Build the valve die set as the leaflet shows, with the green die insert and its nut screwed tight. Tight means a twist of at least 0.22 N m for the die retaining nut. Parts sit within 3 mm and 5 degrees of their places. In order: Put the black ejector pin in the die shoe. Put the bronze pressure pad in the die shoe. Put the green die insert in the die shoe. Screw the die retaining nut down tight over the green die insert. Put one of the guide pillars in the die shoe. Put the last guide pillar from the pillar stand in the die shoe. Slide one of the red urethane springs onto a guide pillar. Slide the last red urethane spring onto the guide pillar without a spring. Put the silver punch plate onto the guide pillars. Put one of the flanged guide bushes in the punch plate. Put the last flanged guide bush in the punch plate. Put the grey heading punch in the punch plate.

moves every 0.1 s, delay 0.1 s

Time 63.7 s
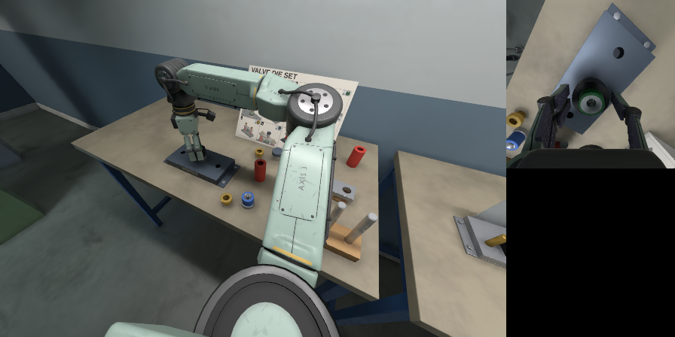C546 R444599367500600500483500599070e523543324 E510546

R500500500500465500500
R500500501500451500500
R500500501500444500500
R500500500500442500500
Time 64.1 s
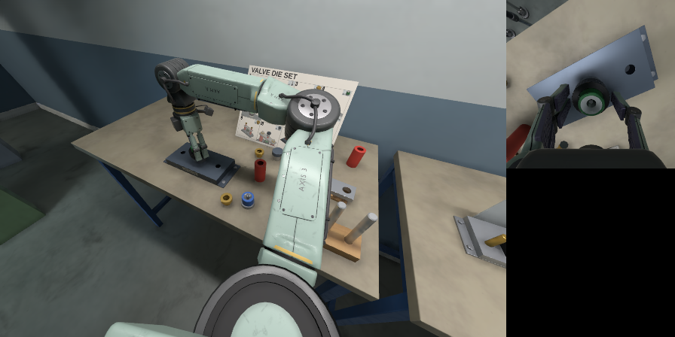C546 R444599367500600500434500575070e524546325 E510546

R499500500500442500500
R500500500500443500500
R500500500500442500500
R500500500500443500500e500513504
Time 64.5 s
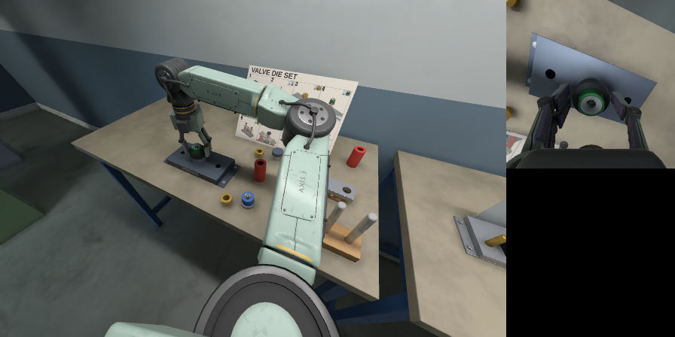C546 R444599367500600500400500501070e524551327 E510546

R499500500500443500500
R500501500500443500500
R499500500500441500500
R500500499500442500500e501498499
